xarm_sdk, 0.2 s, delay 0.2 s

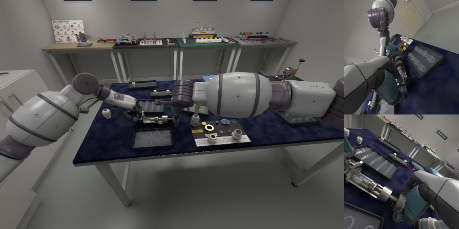R 786 -38 34, 3 -1 -100, 100 -3 3, 33, tips 23 15 153, 24 83 154, 9 54 86. L 770 181 60, 27 -12 -95, -1 99 -13, 18, tips 21 -32 153, 22 -85 155, 9 -55 93. Base. Head -1 40. Camera 252 -2 506, 76 -2 -64, -2 -100 0
right.set_servo_cartesian([785.7, -37.9, 34.2, 178.5, 0.4, 88.5])
right.set_gripper_position(233)
right.move_thumb(22.6, 15.4, 153.5)
right.move_index(23.9, 82.8, 154.1)
right.move_middle(8.5, 54.0, 85.9)
left.set_servo_cartesian([770.2, 180.9, 59.9, -172.3, 15.6, -177.3])
left.set_gripper_position(126)
left.move_thumb(21.3, -31.8, 153.4)
left.move_index(22.5, -85.3, 154.7)
left.move_middle(8.9, -54.6, 92.9)
base.move(0.0, 0.0, 0.0)
head.move(-1.3, 40.3)

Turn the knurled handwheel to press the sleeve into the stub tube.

right.set_servo_cartesian([791.6, -37.7, 34.3, 211.5, 0.4, 88.7])
right.set_gripper_position(128)
right.move_thumb(23.9, 51.0, 146.3)
right.move_index(28.3, 51.9, 143.2)
right.move_middle(8.5, 54.0, 80.7)
left.set_servo_cartesian([771.2, 182.7, 39.1, -174.8, 14.8, -178.2])
left.set_gripper_position(107)
left.move_thumb(21.1, -31.3, 153.4)
left.move_index(24.5, -79.8, 154.6)
left.move_middle(8.8, -54.6, 93.0)
base.move(-0.1, -0.2, 0.0)
head.move(-1.5, 40.4)
